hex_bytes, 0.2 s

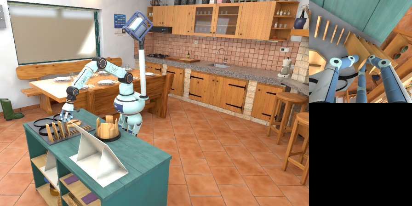R -704 754 1607, -24 94 -26, -64 -35 -68, 11, tips 0 -14 146, 10 10 146, -8 9 146. Base. Camera 897, 1 34 94, 100 -3 0

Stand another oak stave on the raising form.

7FE7937A9800800800FFF800800800800800800800800800800800800
